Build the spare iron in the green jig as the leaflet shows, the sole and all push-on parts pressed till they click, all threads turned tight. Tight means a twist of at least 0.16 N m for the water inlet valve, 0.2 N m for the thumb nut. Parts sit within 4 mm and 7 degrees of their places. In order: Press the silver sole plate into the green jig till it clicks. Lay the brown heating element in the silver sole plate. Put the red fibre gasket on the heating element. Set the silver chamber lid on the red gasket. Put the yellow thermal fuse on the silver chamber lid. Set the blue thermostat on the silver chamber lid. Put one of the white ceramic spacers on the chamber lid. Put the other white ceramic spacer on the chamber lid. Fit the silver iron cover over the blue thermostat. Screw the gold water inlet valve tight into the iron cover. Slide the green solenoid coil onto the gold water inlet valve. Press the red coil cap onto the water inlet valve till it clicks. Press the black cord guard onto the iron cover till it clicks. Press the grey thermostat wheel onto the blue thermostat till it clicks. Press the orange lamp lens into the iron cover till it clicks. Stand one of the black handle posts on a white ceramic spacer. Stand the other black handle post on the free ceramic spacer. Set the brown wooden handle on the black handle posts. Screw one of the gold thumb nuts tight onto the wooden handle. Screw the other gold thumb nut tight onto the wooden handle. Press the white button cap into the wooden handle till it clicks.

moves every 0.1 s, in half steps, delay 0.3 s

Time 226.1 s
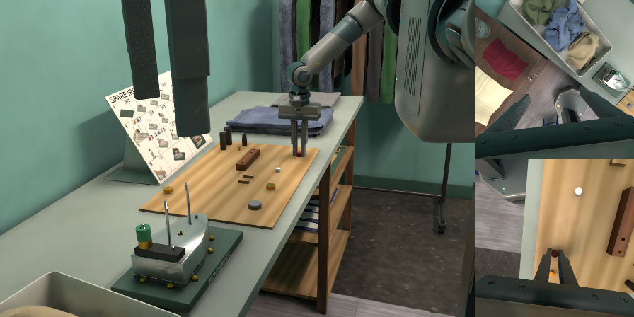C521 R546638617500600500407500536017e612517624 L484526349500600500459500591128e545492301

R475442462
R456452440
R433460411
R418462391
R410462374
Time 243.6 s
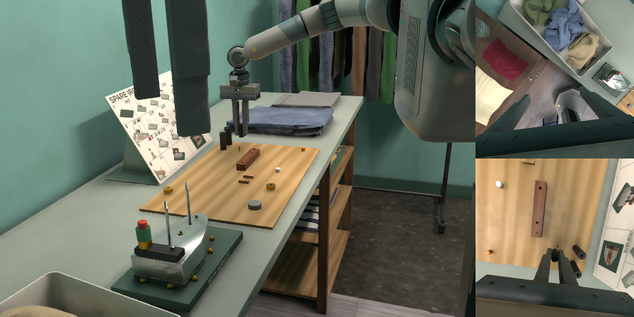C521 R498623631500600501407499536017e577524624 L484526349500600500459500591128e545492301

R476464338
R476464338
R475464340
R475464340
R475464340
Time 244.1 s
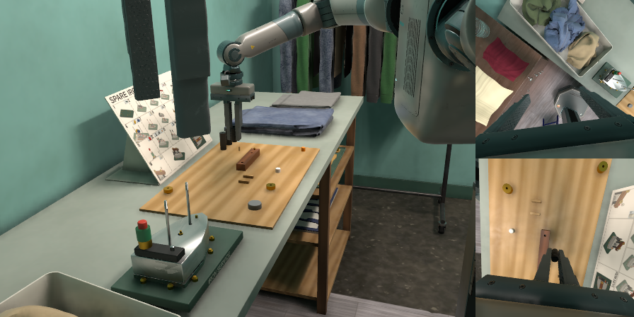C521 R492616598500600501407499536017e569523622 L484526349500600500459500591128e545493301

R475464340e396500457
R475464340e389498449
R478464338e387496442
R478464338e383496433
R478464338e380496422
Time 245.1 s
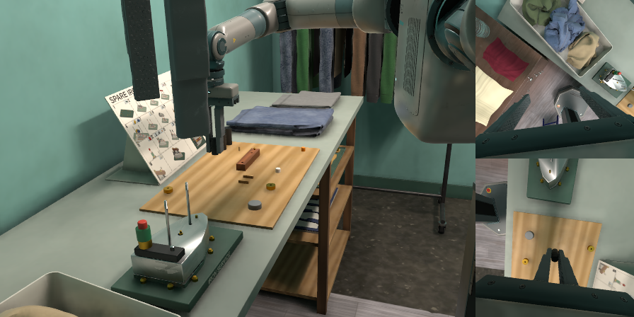C521 R481602535500600501407500537017e530523603 L484526349500600500459500591128e545492301

R477464340
R475466340
R477470340
R477480340e431492357
R475490340e440496349
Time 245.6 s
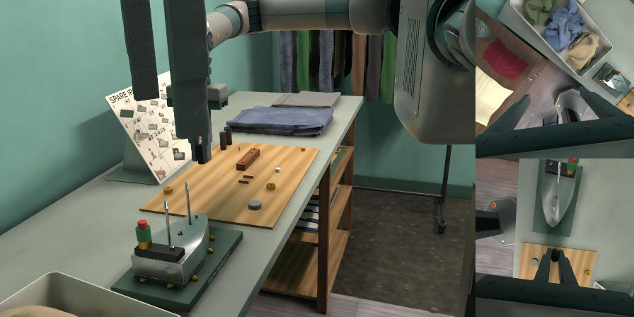C521 R475595501500600501407500536017e507520580 L484526349500600500459500591128e545493301

R475496342e450500348
R477498347e461504353
R480502366
R484512390
R489530425
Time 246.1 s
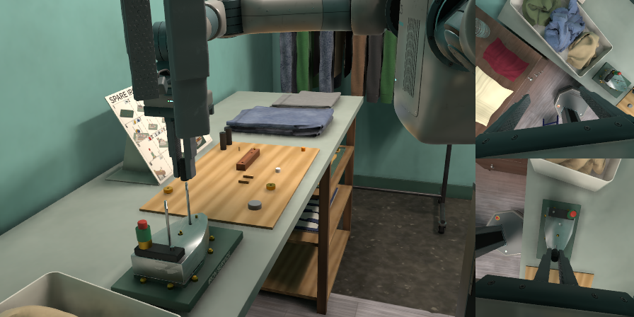C521 R469592465500600501407500536017e490519543 L484526349500600500459500591128e546492301

R494550453
R498568477
R501576490
R501568498
R502548501
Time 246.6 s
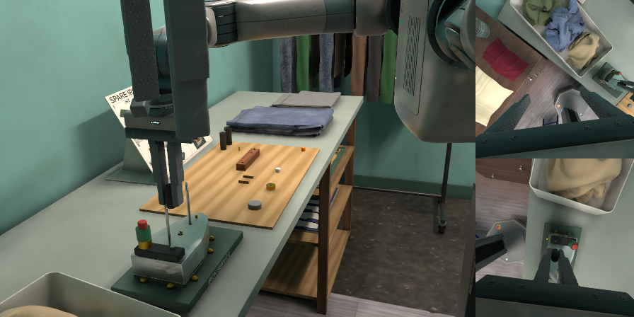C521 R465597445500600501407500536017e488524527 L484526349500600500459500591128e545492301

R501526502
hold
hold
hold
hold
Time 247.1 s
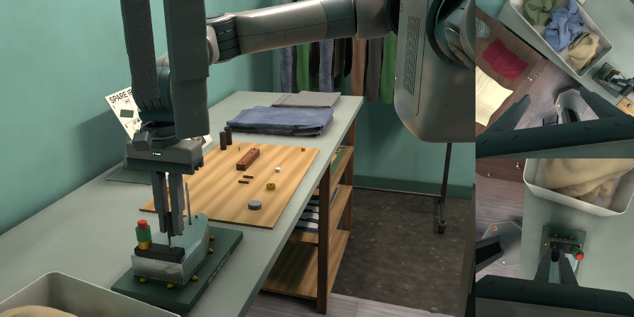C521 R465608444500600500407500536017e489529525 L484526349500600500459500591128e545492301

hold
hold
R503498505
hold
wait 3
R499508498
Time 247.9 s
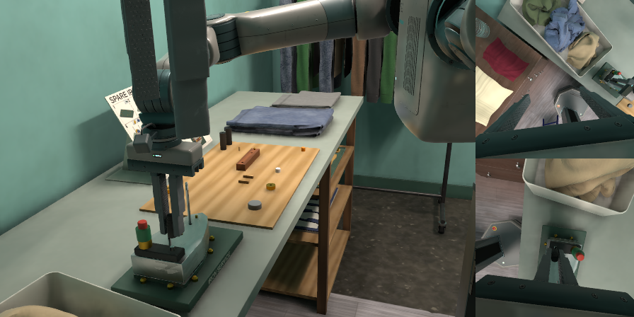C521 R465609445500600500407500536017e489530526 L484526349500600500459500591128e545492301

R498518493
R498522493
R499518496
R500514500
R502516501
R503516503
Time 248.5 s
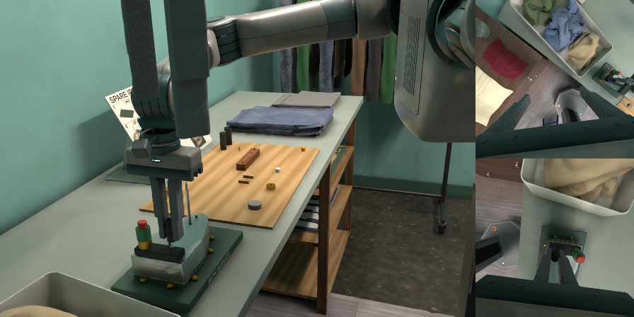C521 R465611444500600500407500536017e489531525 L484526349500600500459500591128e545492301

R504516501
hold
hold
R501500502
hold
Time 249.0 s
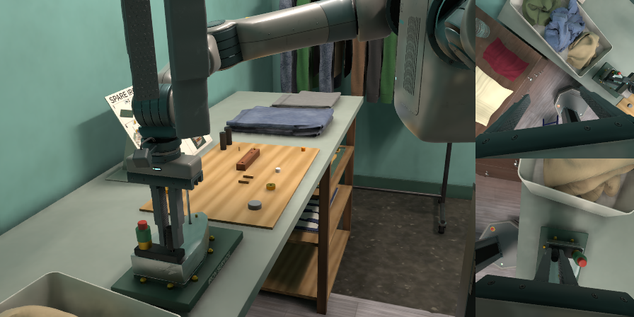C521 R464615444500600500407500536017e489534524 L484526349500600500459500591128e545492301

hold
R502506501
R502516501
R502522501
R501526502
R501528502
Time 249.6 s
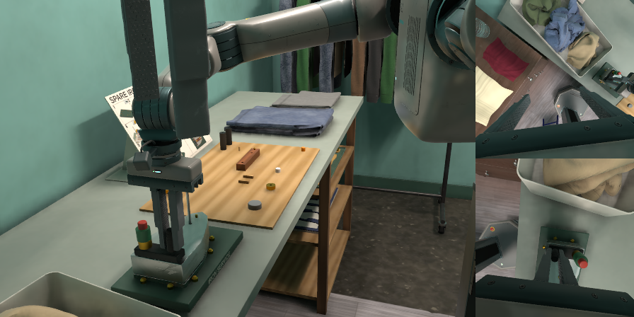C521 R464616444500600500407500536017e489534524 L484526349500600500459500591128e545492301

R501524502
R501514502
R501502502
R501496502
R501490502
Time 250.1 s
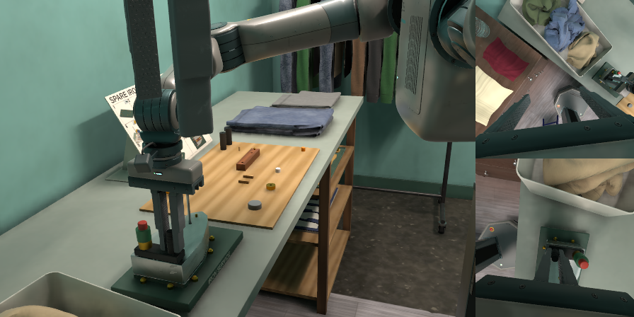C521 R465617444499600500407499536017e489535524 L484526349500600500459500591128e545492301

R501488502
hold
hold
hold
hold
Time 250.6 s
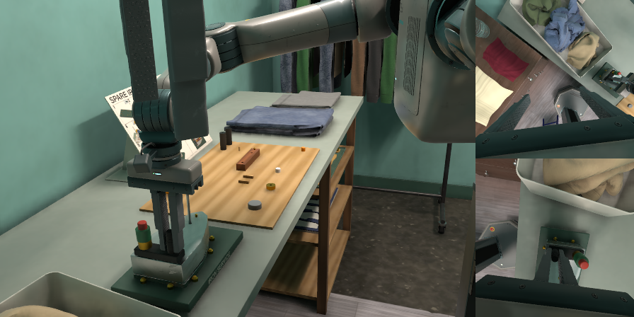C521 R464617444500600500407500536017e489534524 L483526349500600500459500591128e545492301

hold
R502498501
R502500501500502500513
hold
hold
hold
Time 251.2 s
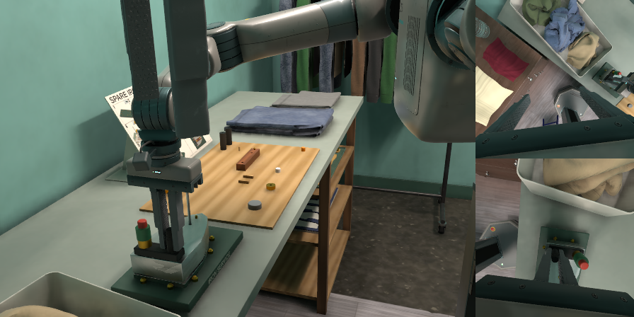C521 R464616444500600500407500537017e489534524 L484526349500600500459500591128e545492301

hold
hold
hold
R503482503
R503462503
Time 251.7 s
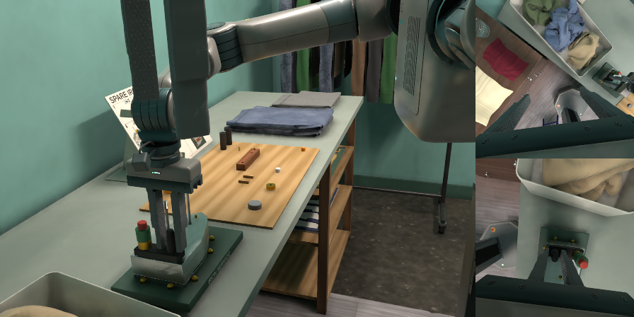C521 R464616444500600500407500537030e489534524 L484526349500600500459500591128e545492301

R501430502
R501408502500498500522
R503394503
R507396506
R512416518500500500500
R517442536
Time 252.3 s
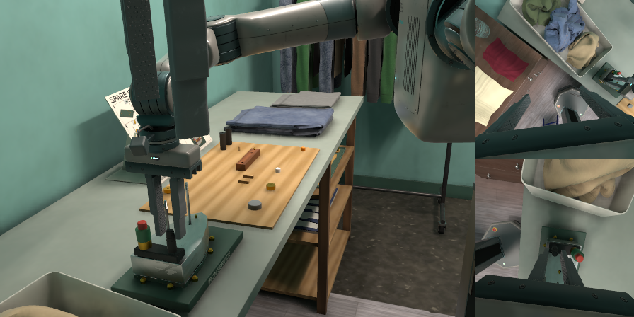C521 R464605444500600500407500537049e488527525 L484526349500600500459500591128e545492301

R531468560
R541486584
R555500610
R564506629
R571512642
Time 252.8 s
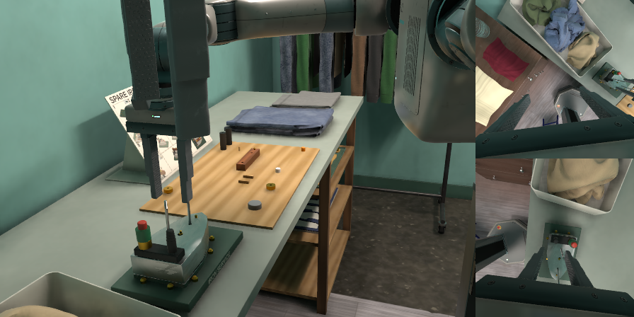C521 R468591450500600500407500537052e489520535 L484526349500600500459500591128e545492301

R574516647e549508640
R573534642e556514636
R570552633
R565572627
R564584623
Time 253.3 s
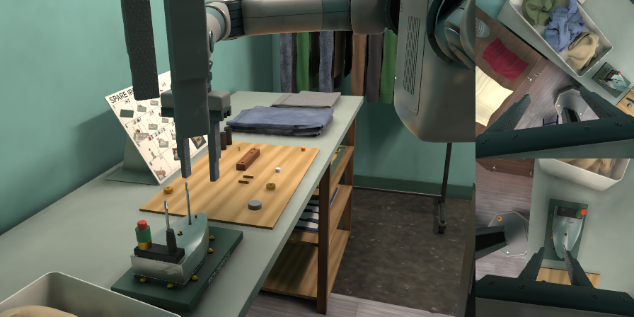C521 R481594477499600500407499537052e498521563 L484526349500600500459500591128e546492301

R562592623
R563594621
R562594616e592542597
R557588611
R550576597
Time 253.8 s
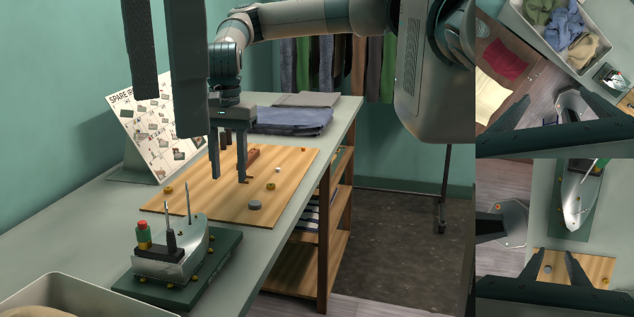C521 R494609502500600500407500537052e514531587 L484526349500600500459500591128e545492301

R543564580
R532546558
R521530539
R511514522
hold
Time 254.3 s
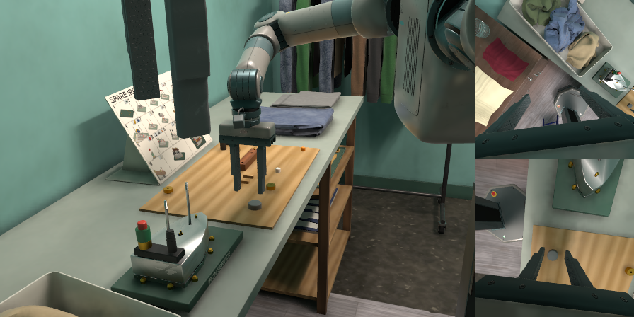C521 R504625521500600500407500537052e528536600 L484526349500600500459500591128e546492301

hold
hold
R502512501
R502526501
R504540501
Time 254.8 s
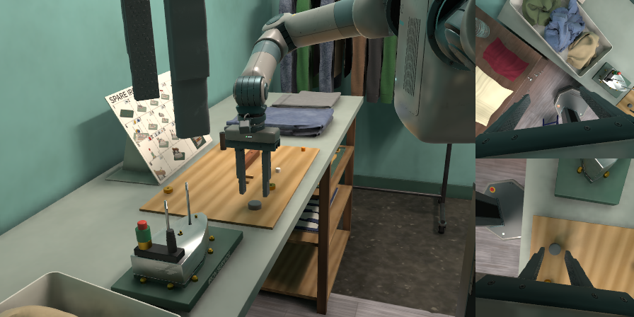C521 R506629526500600500407500537052e533538603 L484526349500600500459500591128e545492301

R504544501
R501538502
R502528501
hold
hold
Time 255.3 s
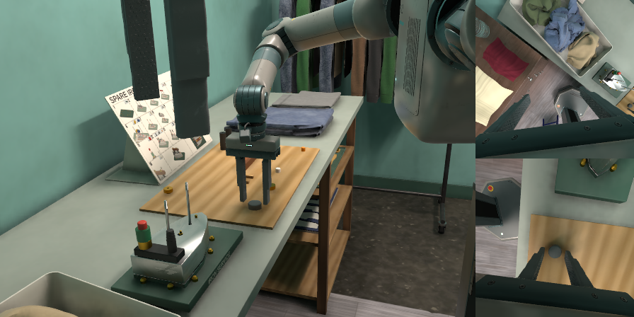C521 R506635527500600500407500537052e533541603 L484526349500600500459500591128e545492301

hold
R501500502499500502470
Re496492499
hold
hold
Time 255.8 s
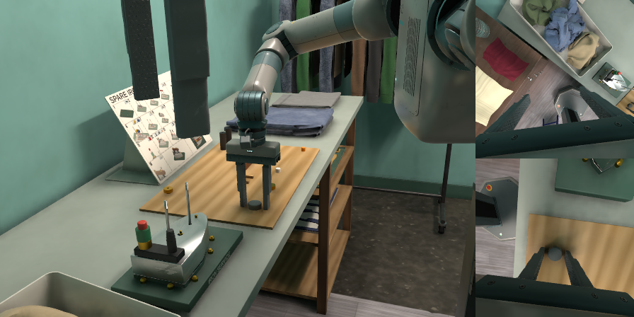C521 R506638526500600500407500537052e533543602 L484526349500600500459500591128e545492301

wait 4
R500500500
hold
hold
R502486501500500500500
R501472498
R498448493
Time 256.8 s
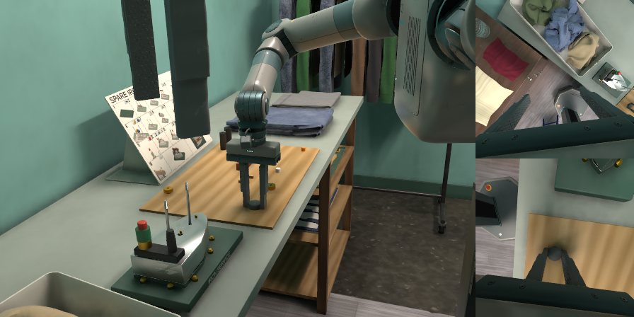C521 R506638527500600500407500537035e533542602 L484526349500600500459500591128e545492301

R493430486
R478418465
R464414441
R448408415
R438404400e404454418
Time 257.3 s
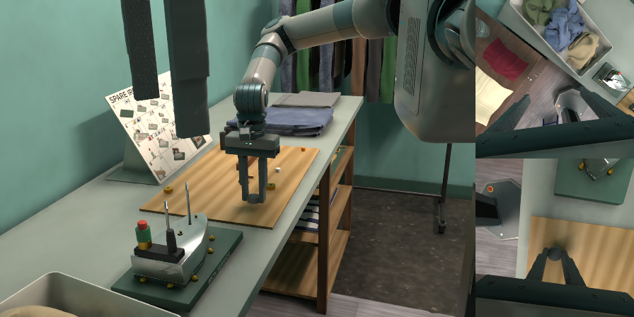C521 R505630525499600500407500537035e531537602 L484526349500600500459500591128e545492301

R432398392
R430396390
R431398388
R430404386
R426422383
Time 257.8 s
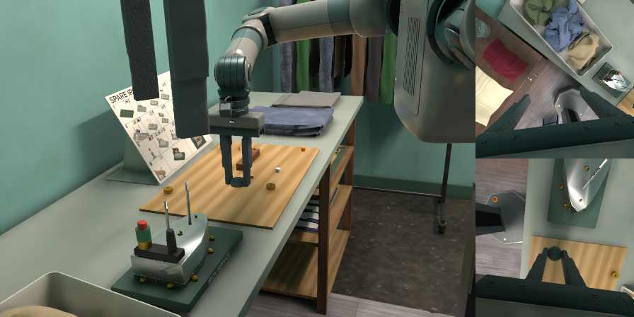C521 R493611507500600500407500537035e512528586 L483526349500600500459500591128e545492301

R425444380e433466380
R426468383
R429486389
R442504408
R455522430
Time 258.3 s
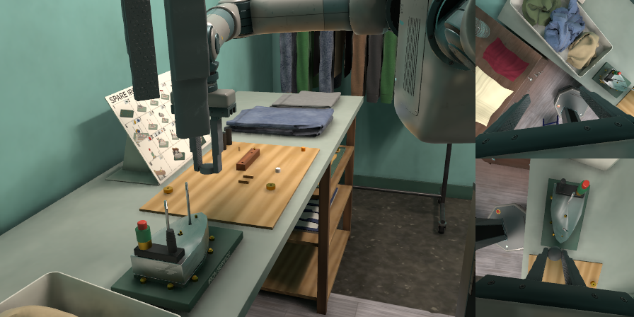C521 R477594483500600500407500537035e497520562 L484526349500600500459500591128e545493301

R472548457
R485572477
R496588493
R501590498
R501574502
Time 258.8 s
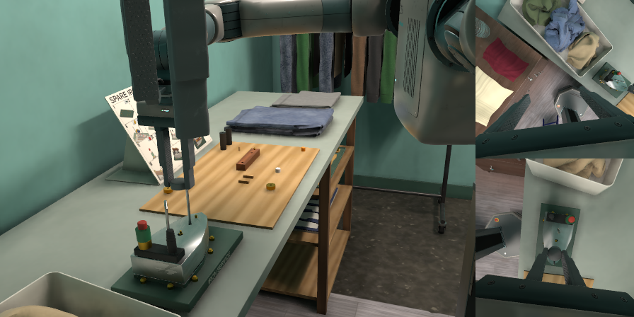C521 R466598466500600500407500537035e492524546 L484526349500600500459500591128e545493301

R501552502
R502526501
hold
hold
hold
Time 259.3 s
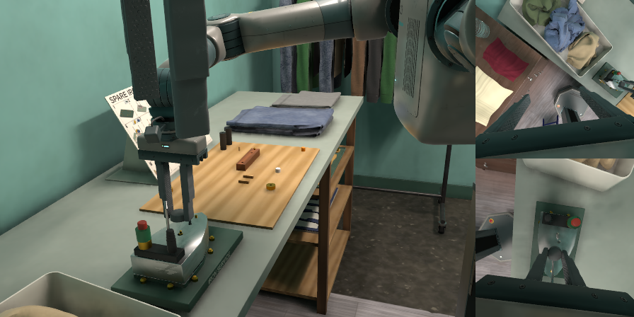C521 R466613465500600500407500537035e492532545 L484526349500600500459500591128e545493301

hold
hold
R503498503
R503496503
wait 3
R501510502
R501522502
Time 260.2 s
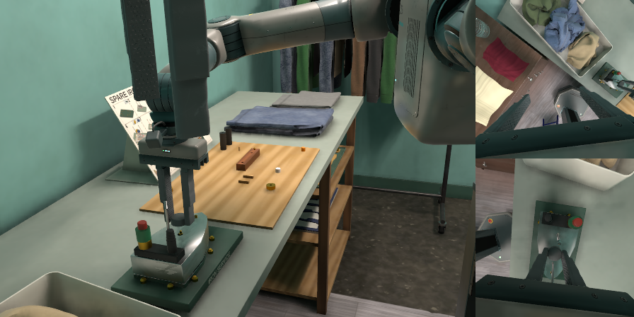C521 R466614465500600500407500537035e492533545 L484526349500600500459500591128e545493301

R501528502
R501526502
R501520502
R501516502
R502510501
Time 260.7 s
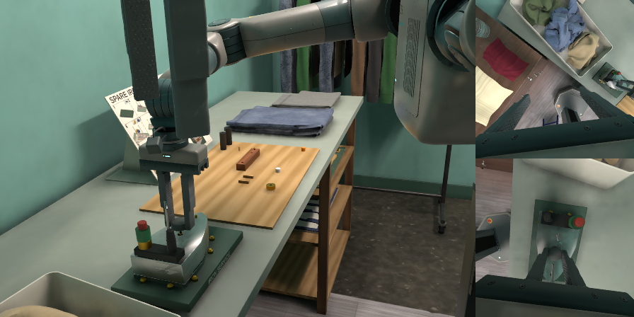C521 R466618465500600500407500537035e492534545 L484526349500600500459500591128e545493301

hold
hold
hold
R500504500
R501502498
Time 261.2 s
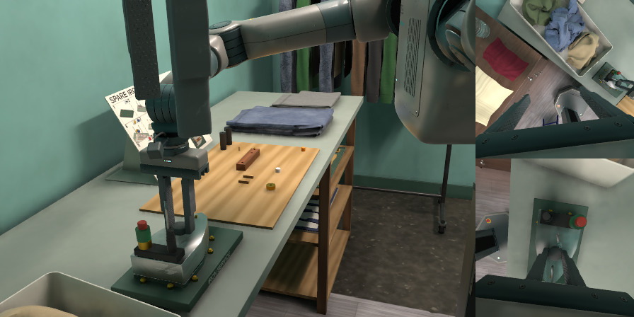C521 R466619465500600500407500537035e493536545 L484526349500600500459500591128e545493301

R502500499
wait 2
R506500502
R505500504
R505500505
R501500504
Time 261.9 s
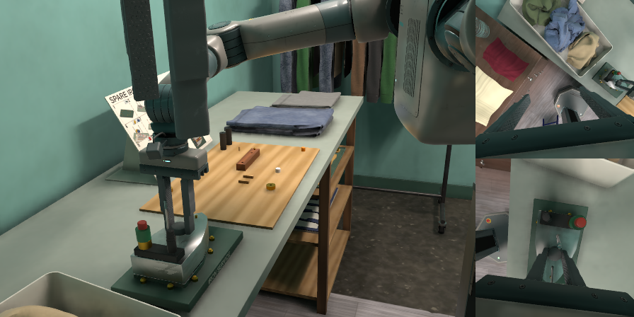C521 R465619465500600500407500537035e493536544 L484526349500600500459500591128e545493301

R499500504
R498498501
hold
R502500499
R504504499
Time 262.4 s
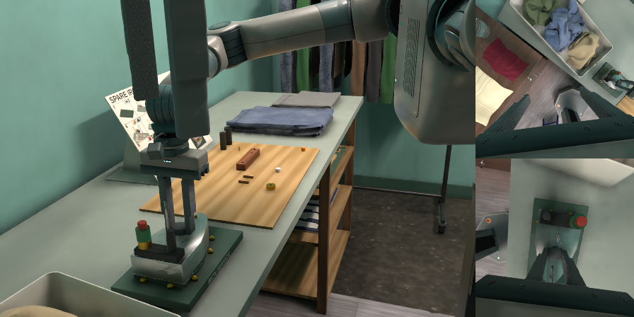C521 R466620466500600500407500537035e493536545 L484526349500600500459500591128e545493301

hold
hold
hold
hold
R502508501
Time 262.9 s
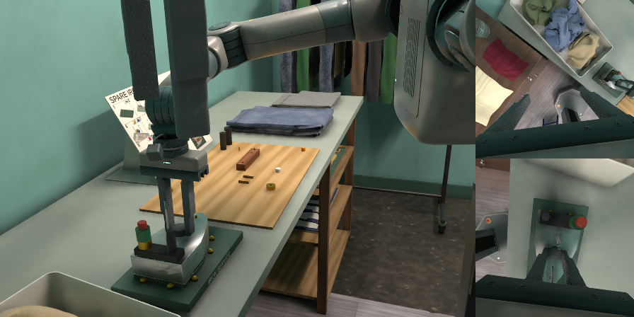C521 R465621465500600500407500537035e493536545 L484526349500600500459500591128e545493301

R501516502
R501524502
R503530503
R503530503
hold
R503516503
R503506503
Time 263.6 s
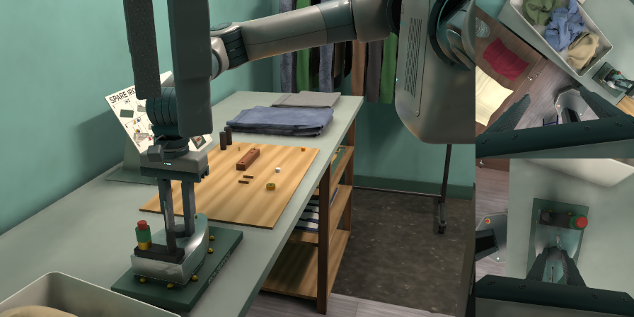C521 R465621465499600500407499537035e493537544 L484526349500600500459500591128e545492301

R503498503
R503494503
hold
hold
hold
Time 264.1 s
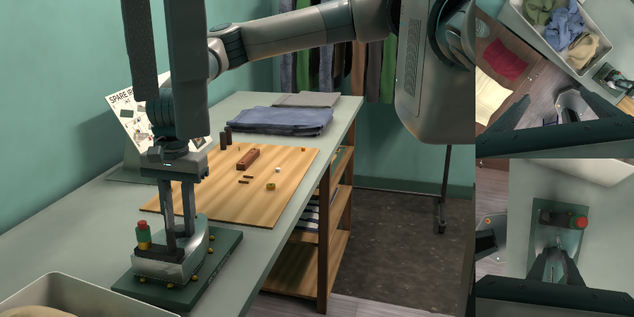C521 R465621465500600500407500537035e493537544 L484526349500600500459500591128e545493301

R502496501
hold
hold
hold
R504498501500500500513
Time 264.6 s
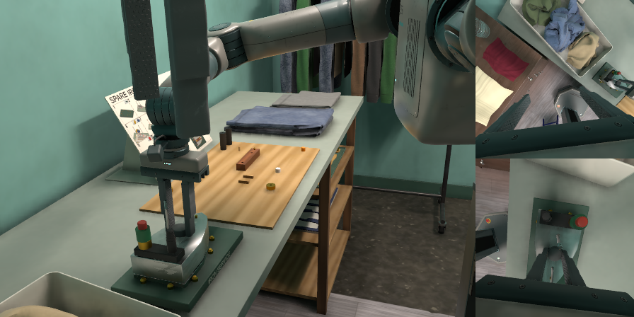C521 R465621465500600500407500537035e493537545 L484526349500600500459500591128e545493301

hold
hold
R501498502
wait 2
R501480502
R502460501
R502426501
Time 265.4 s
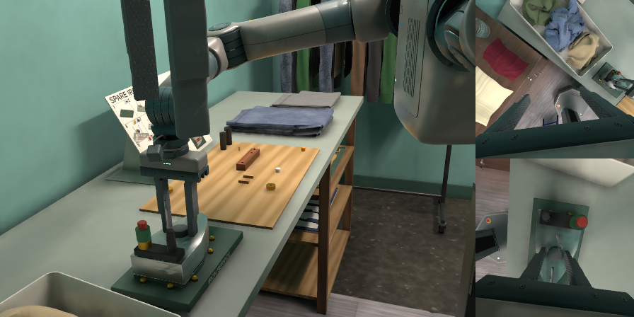C521 R465621465500600500407500537048e493537544 L484526349500600500459500591128e545493301

R503402503
R503384503
R505380505500500500482e495426509
R507398514e499438512
R512424526e504448524
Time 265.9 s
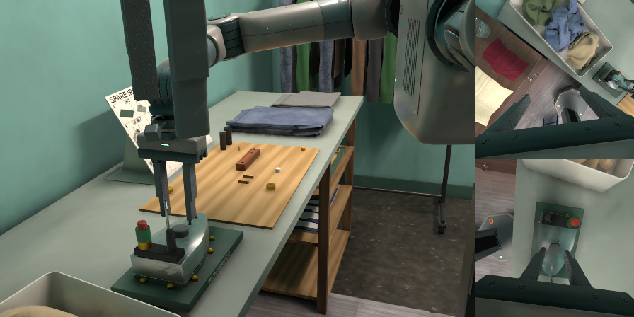C521 R465606465500600500407500537048e492528546 L484526349500600500459500591128e545493301

R519458551e513476545
R527482578e524488573
R539500610
R549510632
R557520648
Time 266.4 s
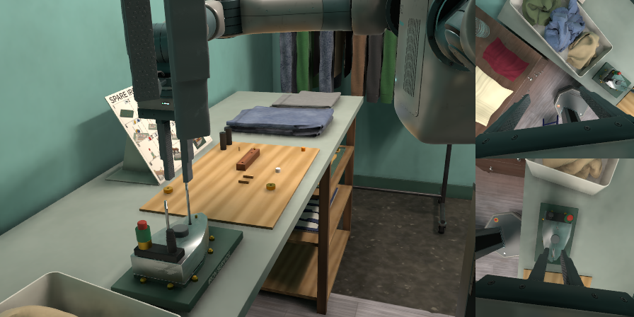C521 R468592472499600500407499537030e494519554 L484526349500600500459500591128e545492301

R560526653
R563532656
R566534655
R568536653e611514626
R568536653e621510620
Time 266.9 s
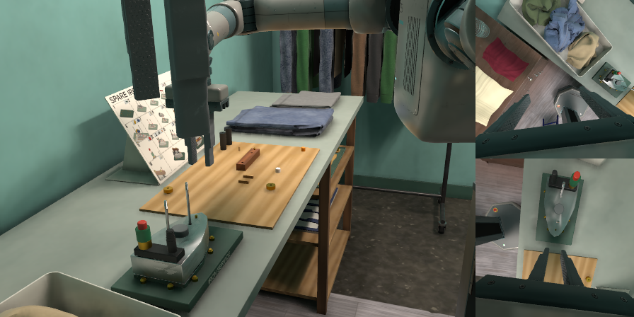C521 R479596501499600500407499537030e508521581 L484526349500600500459500591128e546492301

R570536654e629508612
R573536652e638508604
R575536651e646504596
R576536649e651502585
R578536648e656500574
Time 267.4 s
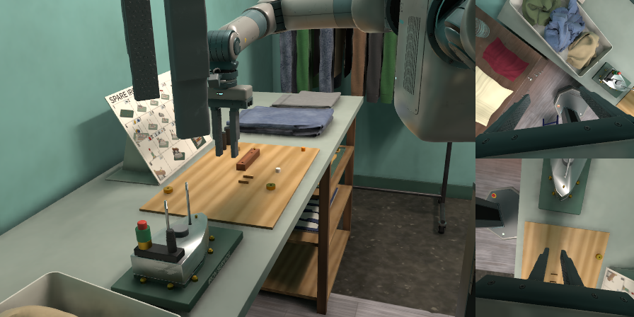C521 R493604533499600500407500537030e534523606 L484526349500600500459500591128e546493301

R580536648e659498562
R582536647e657494549
R583536645e655490538
R583536645e650484528
R585536643
